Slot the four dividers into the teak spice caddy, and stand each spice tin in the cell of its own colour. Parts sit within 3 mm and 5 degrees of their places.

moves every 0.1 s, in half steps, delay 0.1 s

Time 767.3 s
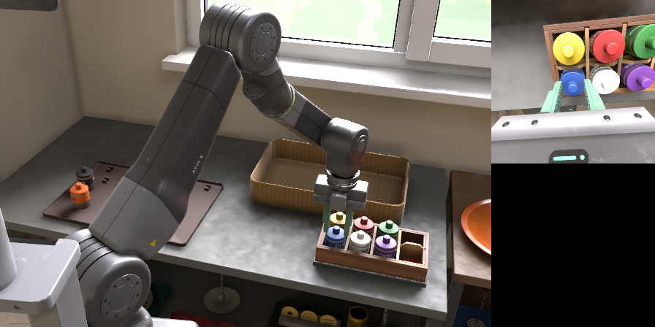C531 R551696500500600500595500470034e496571465

hold
hold
R499498499
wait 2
R499478499
R492460500
R463452509
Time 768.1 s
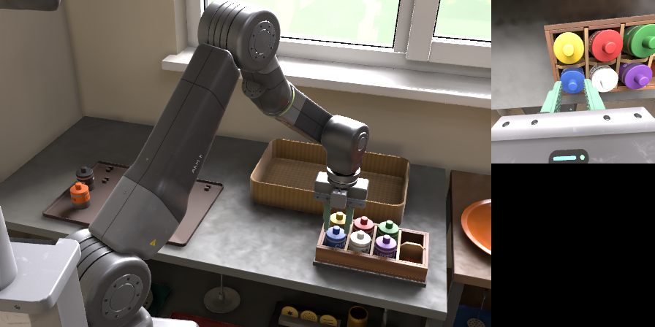C531 R551693500500600500595500470034e496570464

R431456520
R409470526
R400484529
R397492532
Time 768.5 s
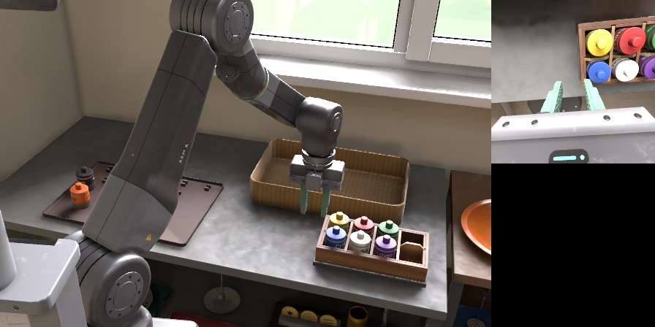C531 R533686506500600500595500470034e482562463

R395496532
R395498529
R395498529
R396498531
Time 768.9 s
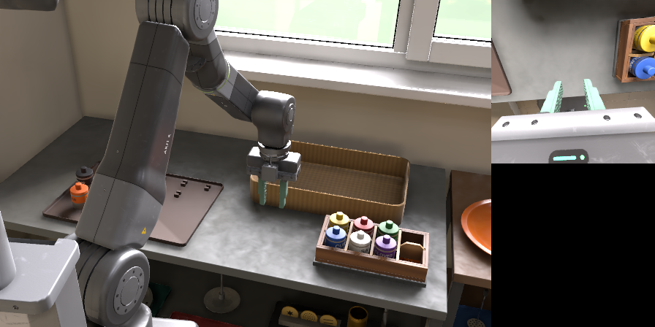C531 R510685513500600500595499470034e469558465

R397498532
R396498531
R396498531
R396500531
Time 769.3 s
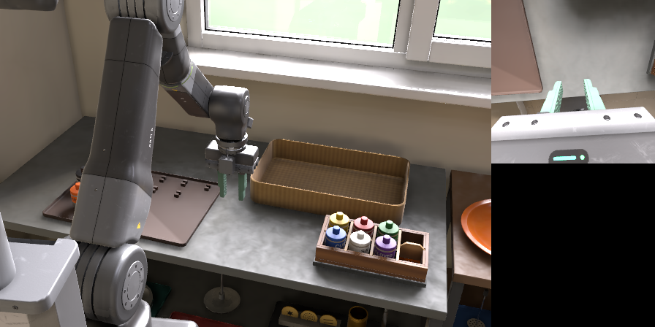C531 R489685520501600500595499470034e460557467

R397500532
R397498532
R397498532
R396498531
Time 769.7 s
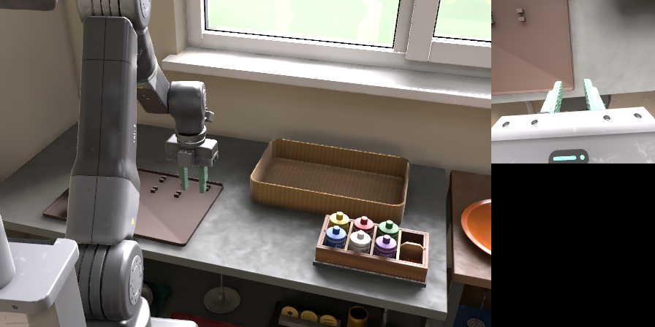C531 R464685529501600500595499470034e445557470

R397498529
R399500531
R397500532
R397498532
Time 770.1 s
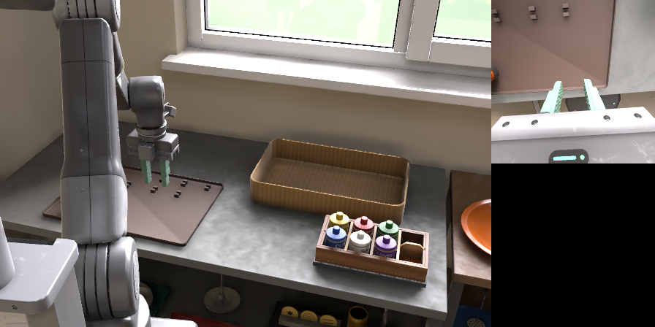C531 R444685535501600500595499470034e436559472

R399498531
R399500531
R399500531
R397502532
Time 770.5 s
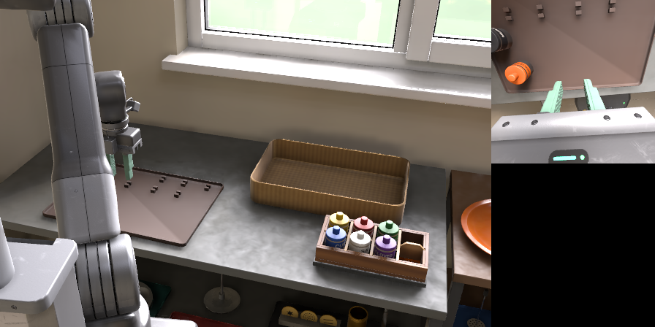C531 R421686543501600500595499470034e424563475

R400508532
R406516529
R416524525
R444530515
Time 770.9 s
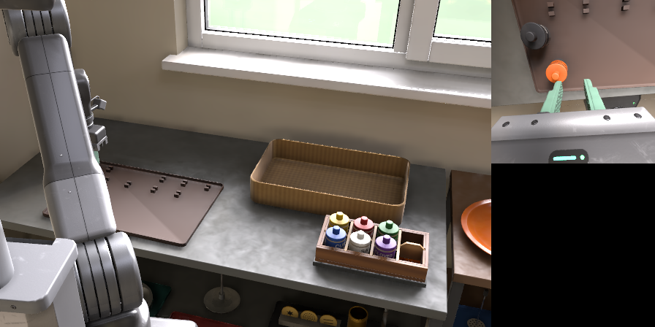C531 R397689551501600500595499470034e410572480

R473532508
R492520503
hold
hold
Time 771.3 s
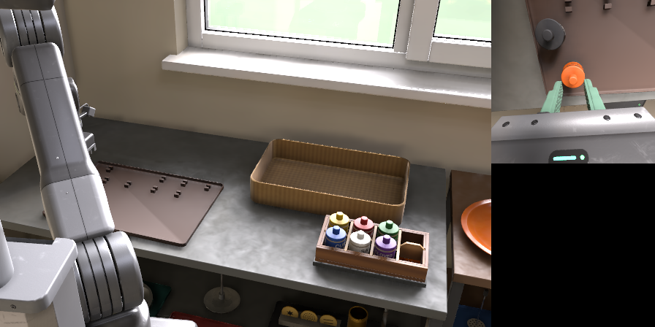C531 R393694552500600500595500470034e407576482

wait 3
R503498497
R506498497
hold
hold
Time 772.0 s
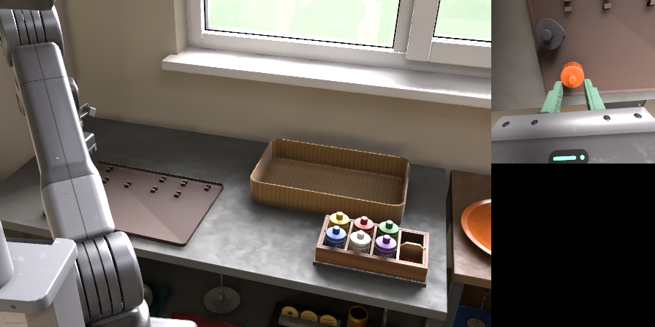C531 R393694552500600500595500470034e408576482

hold
R501510499
R500522500
R500526503
R500522500
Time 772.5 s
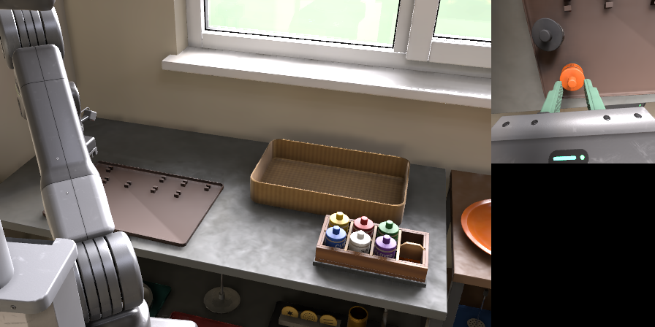C531 R393697552500600500595500470034e407577483

R501512499
hold
hold
R503498497500500500466
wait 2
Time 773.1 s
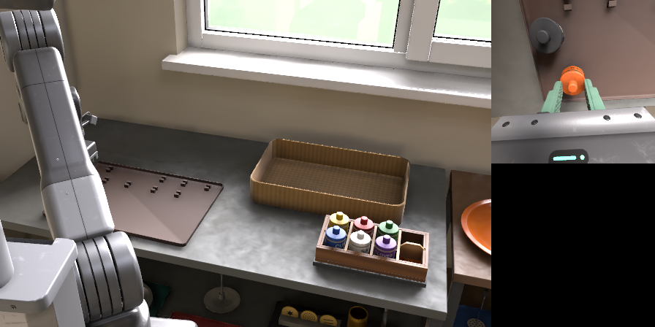C531 R393700552500600500595500470034e407579485

hold
hold
hold
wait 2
R501480499
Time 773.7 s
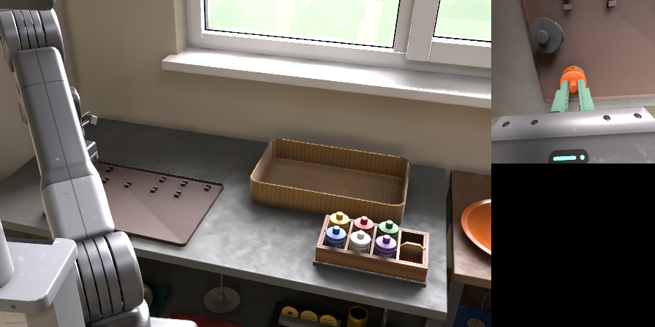C531 R393700552500600500595500470014e407579485

R501458499
R500430497
R503412497
R518404493
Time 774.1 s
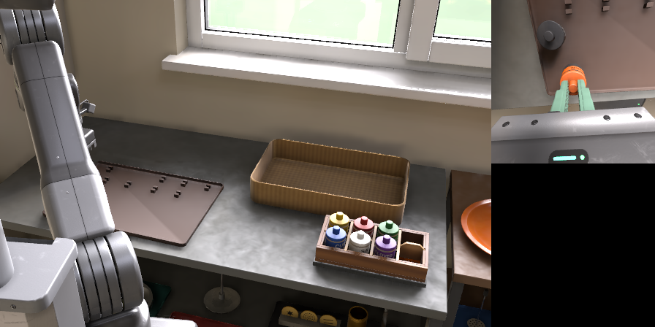C531 R393686552500600500595500470014e409572479

R539410488
R567434479
R590460470
R600478465
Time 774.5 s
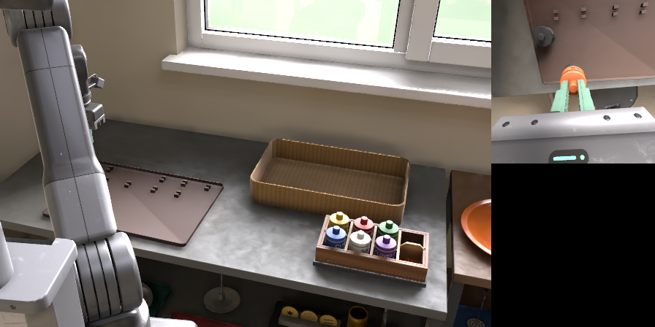C531 R404672549500600500595500470014e415564473

R602488465
R602496465
R604498466
R604498466
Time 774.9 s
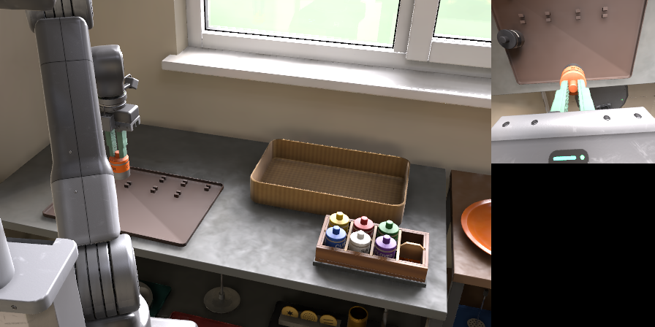C531 R426671541500600500595500470014e427557467

R602498465
R602498465
R602498465
R602498465
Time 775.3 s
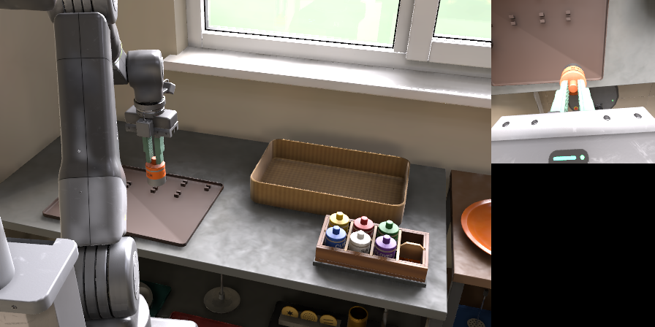C531 R449671534500600500595500470014e437553463

R602498465
R602498465
R601498467
R601498467
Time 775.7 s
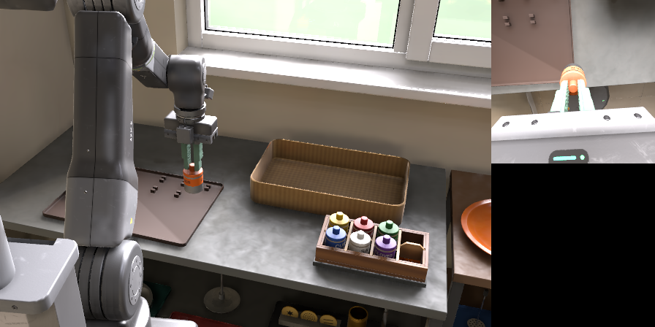C531 R472671526500600500595500470014e447551460

R601498467
R601498467
R601498467
R602498465
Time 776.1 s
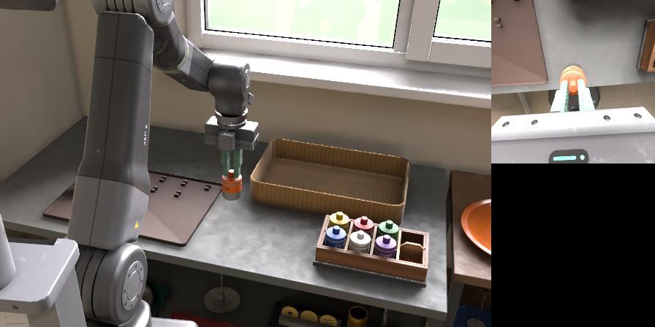C531 R498670518500600500595500470014e460552458

R601498464
R600498465
R600498465
R601498467
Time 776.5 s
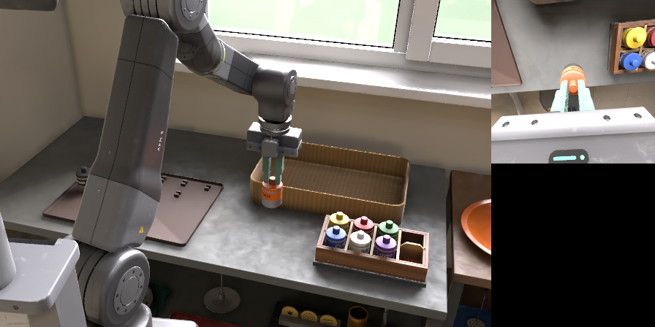C531 R518670511500600500595500470014e469553457

R600498465
R600498465
R600498465
R600498465
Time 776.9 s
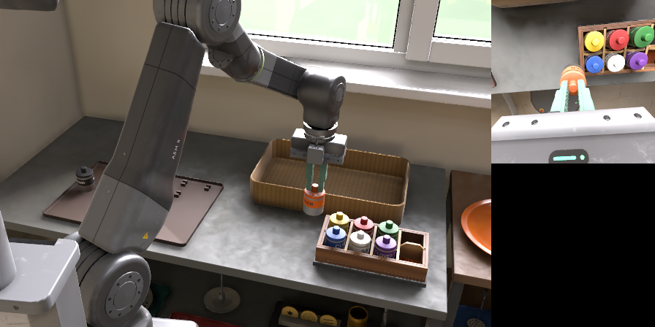C531 R541671504500600500595500470014e481557457

R598498467
R598498467
R600498465
R601500467501500499500
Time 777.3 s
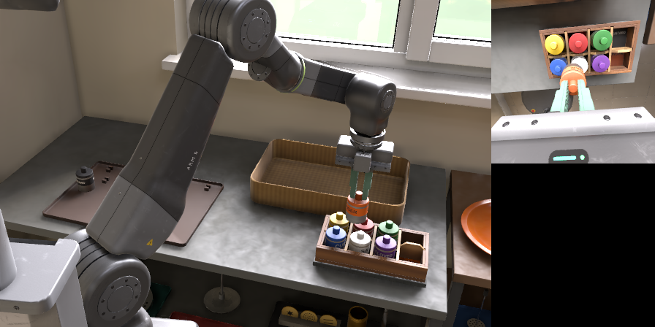C531 R563671496500600500595500470014e493563456

R598506467
R594512468
R584518470
R556526479
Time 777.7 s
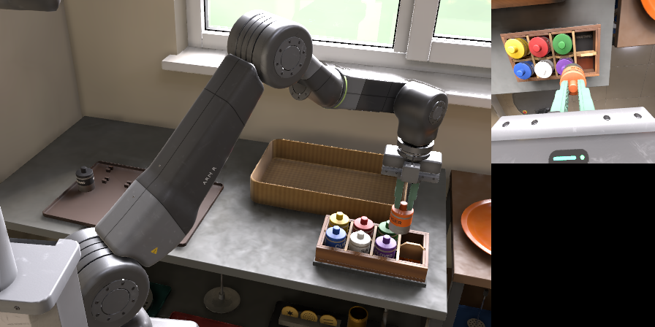C531 R587674488500600500595500470014e510575454

R527530489
R508518497
hold
hold
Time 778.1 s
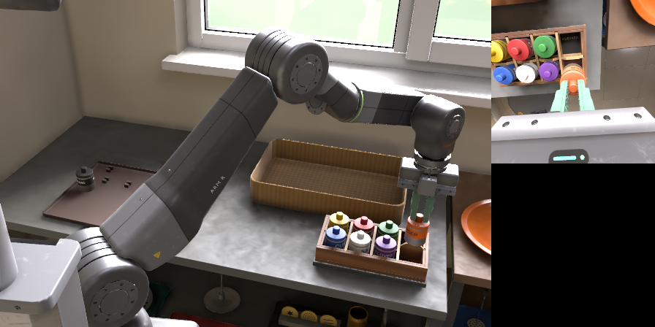C531 R592678487500600500595500470014e514579455

hold
hold
hold
R493496499
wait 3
